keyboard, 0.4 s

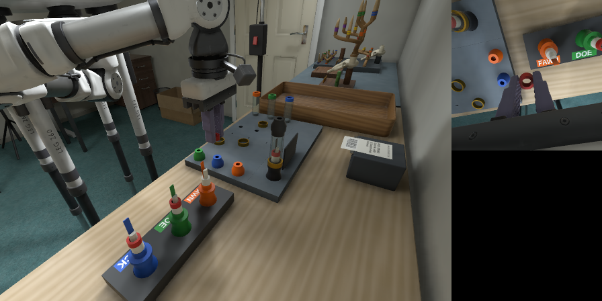R -32 210 399, 0 100 1, -54 1 -84, 19. Camera 387, -2 54 84, 100 4 0

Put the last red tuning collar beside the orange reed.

> a21 f21 s36 x5
